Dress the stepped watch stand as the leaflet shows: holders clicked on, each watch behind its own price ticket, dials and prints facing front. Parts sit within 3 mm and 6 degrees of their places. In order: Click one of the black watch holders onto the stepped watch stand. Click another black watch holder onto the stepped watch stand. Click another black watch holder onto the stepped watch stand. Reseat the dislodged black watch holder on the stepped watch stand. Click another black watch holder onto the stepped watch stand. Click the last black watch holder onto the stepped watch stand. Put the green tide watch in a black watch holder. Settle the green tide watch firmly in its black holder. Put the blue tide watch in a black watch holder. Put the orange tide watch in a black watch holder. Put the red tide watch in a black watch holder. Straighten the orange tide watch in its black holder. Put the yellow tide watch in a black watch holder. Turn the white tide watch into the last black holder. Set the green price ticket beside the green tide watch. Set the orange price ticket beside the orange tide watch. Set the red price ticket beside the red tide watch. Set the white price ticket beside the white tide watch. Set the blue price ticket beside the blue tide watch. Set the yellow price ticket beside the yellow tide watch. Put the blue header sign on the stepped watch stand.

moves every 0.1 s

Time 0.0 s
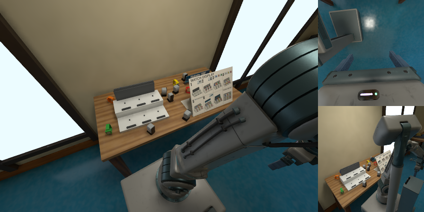C548 R621628289501600500587500549110e544527275

hold
R500497500
R500490500e500491500
R500483500e501482500
R500481500e501478500
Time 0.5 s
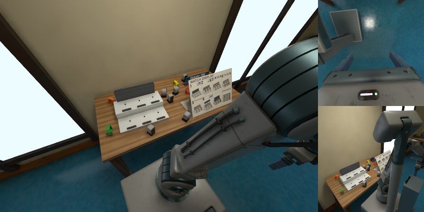C548 R621628289501600500587499549110e544529275

R500486500e501483500
R500492500
hold
hold
hold
hold
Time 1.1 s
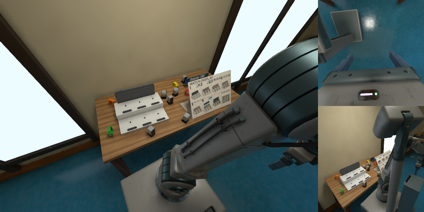C548 R621628289501600500587500549110e544527275

R497502504500501500500
R493505510500504500500
R485509521500507500500
R479513530500511500500
R471518540500514500500
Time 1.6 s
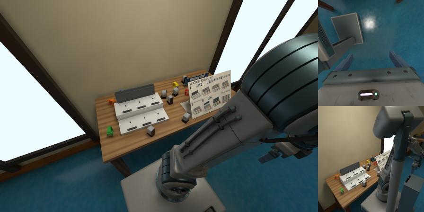C548 R615631297500600500591500541110e542527277

R467521546500516500460
R465523549500517500460
R465523549500518500460
R465523549500518500487
R465523550500518500500
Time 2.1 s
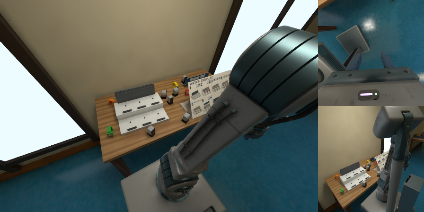C548 R598643321501600500599499512059e541527285

R465523550500518500500e510505519
R466523549500518500500
R466523549501518500500
R465523550501518500500
R465522550501518500500
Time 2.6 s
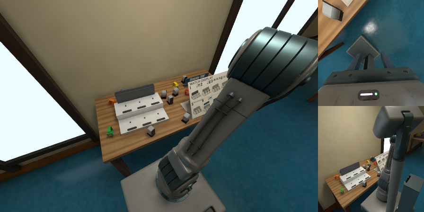C548 R579655346501600500598499481059e545531298

R465522549500518500500
R465523549500518500500
R465523549500518500500
R466523549501518500500
R467522548501518500500
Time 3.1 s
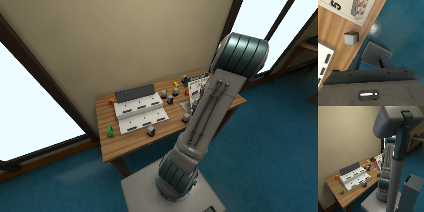C548 R561667371500600499587499451059e544539319

R470520542501516500500e492519536
R475516534501512500500
R484510522501508500500
R492505513500505500500
R497502506
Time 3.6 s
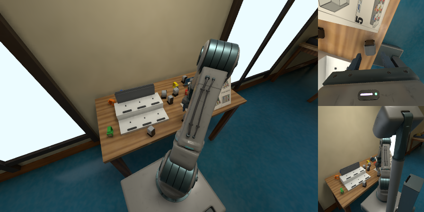C548 R550674386500600500576500435059e540546332

hold
hold
hold
hold
R501509501501500500500
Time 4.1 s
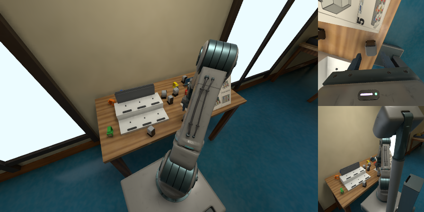C548 R549674386500600500576500435059e540546333

R503518502
R503526502
R502528501
R500527500
R499522500
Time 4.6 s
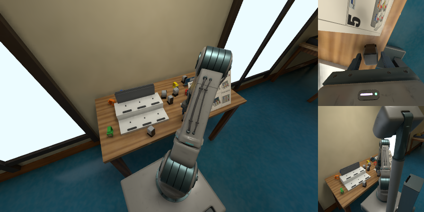C548 R550687387500600500576500435059e542553340

R500514500
R500507500
hold
R500501500
R500500500500501500472
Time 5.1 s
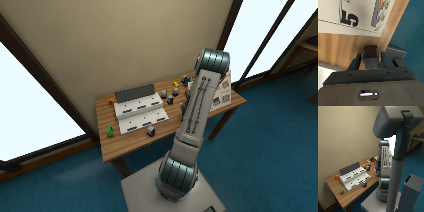C548 R550690387500600500576500435058e542556342

hold
hold
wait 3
R500495500
R498490500
R491483502500502500500
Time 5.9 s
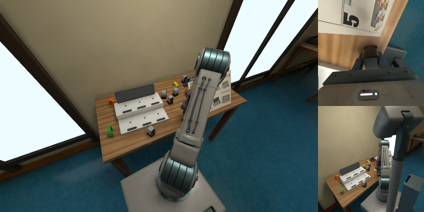C548 R550688387500600501575500434041e542554341

R481479503500504500500
R468478506500507500500
R456481508500510500500
R446485511500513500500
R441488512500514500500
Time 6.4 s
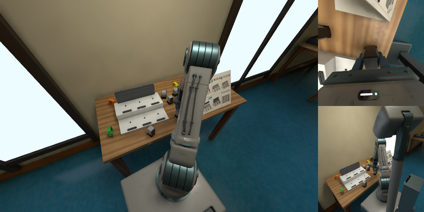C548 R532679390500600501565500424041e528548339

R439491512500514500500e463498503
R440492512500514500500
R444494511500514500500
R449497511500512501500
R460501508500509501500
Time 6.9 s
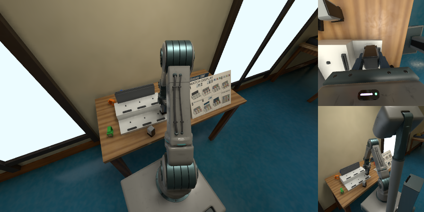C548 R503675395500600500545500411041e510548340

R473504506500506500500
R486505503500504500500
R494505501
hold
hold
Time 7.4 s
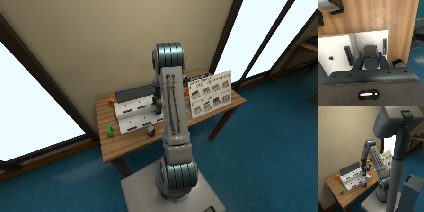C548 R495677397500600500539500408041e505550341

hold
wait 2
R500506503
R500511505
R500513505
R500510502501500500500
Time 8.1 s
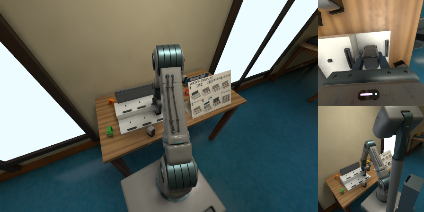C549 R495681398500600500539500408041e505553344

R500510500
R500510500
R500512500
R500515500
R500514500
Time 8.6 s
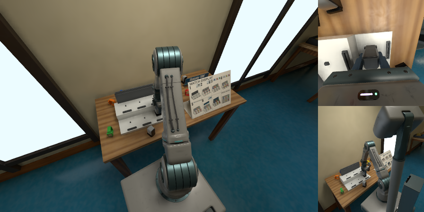C548 R495684399500600501539501408042e504555346

hold
hold
R499504500
R499498500
R499497500
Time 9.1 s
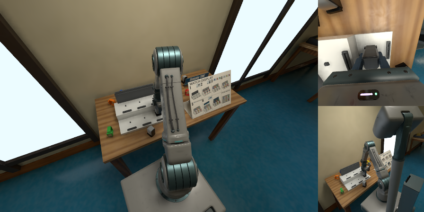C549 R495684398500600501539501408041e504555345

hold
hold
R499497500500500500510
hold
hold
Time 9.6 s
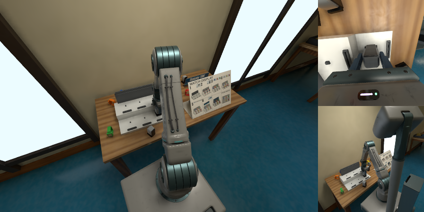C548 R495683398500600501539501408051e504554345

hold
hold
hold
R501494499
R501486500
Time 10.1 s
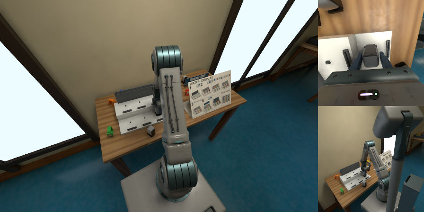C549 R495682398500600501539501408051e504554345

R501472501
R500462503
R502459510500502500500
R505465521499503500500e508494494
R509482537499505500500
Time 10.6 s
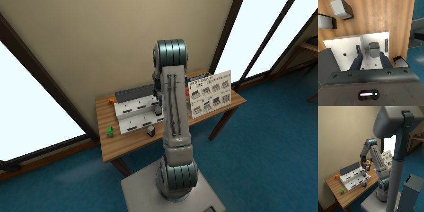C548 R496665402500600501537501407051e506547338

R512498550500507500508
R514510558500508500500
R514515562500509500500
R515517563500509500500
R515517563500509500500
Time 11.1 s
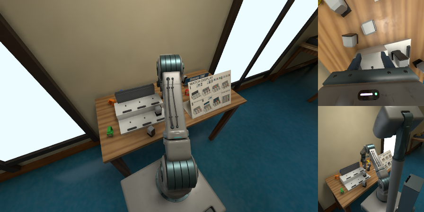C548 R503669434500600499522499402059e508566355

R513515556501508501500
R511513547501506501500
R508509532501504500500
R504505519
R501502508501501500500
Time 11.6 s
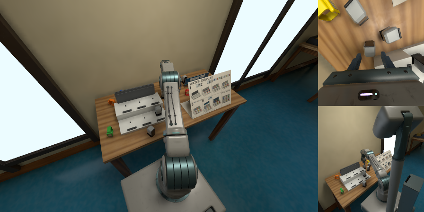C549 R507674452499600500514500401059e510591367

hold
hold
hold
hold
R501508502500503500500
R502517503500505499500
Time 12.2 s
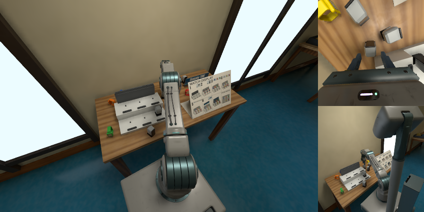C548 R507675452499600500512501401059e510593367

R502526502
R501528501
R500526500
R500522500
R500515500
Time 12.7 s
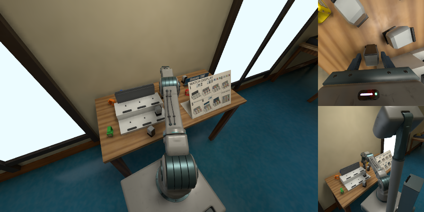C549 R507688453500600500509500400059e510601369

R500508500
hold
hold
R500500500500500500471
hold
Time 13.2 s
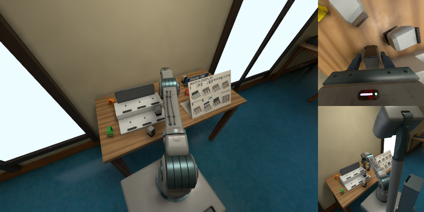C548 R507690453500600500509500400052e510602369

hold
hold
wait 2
R500495499
R500487497
R500473494501499500500
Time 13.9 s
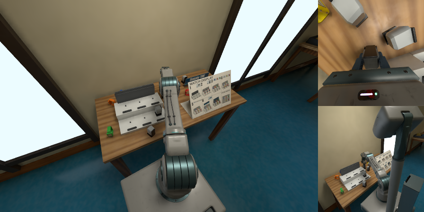C549 R507688452500600500509500400041e510600369

R501461490
R501451484500498500500
R501447478499496500500
R500453468499494500500
R496464460499492500500e503443470
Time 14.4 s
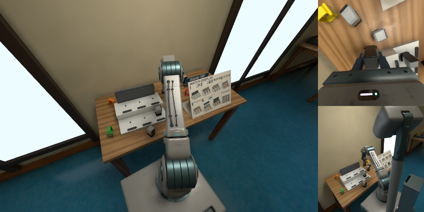C549 R508665443500600501515501401041e510575360

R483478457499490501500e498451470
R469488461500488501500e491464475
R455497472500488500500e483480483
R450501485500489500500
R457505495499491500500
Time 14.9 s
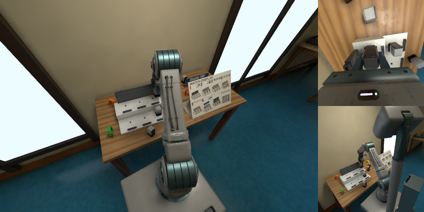C548 R490660426499600501535501406041e505559349

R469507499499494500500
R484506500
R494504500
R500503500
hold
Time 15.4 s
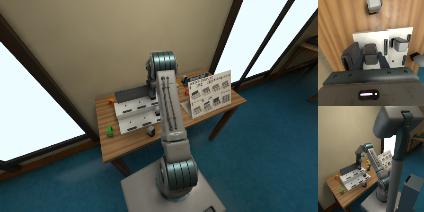C548 R483662426499600501538501408041e501561350

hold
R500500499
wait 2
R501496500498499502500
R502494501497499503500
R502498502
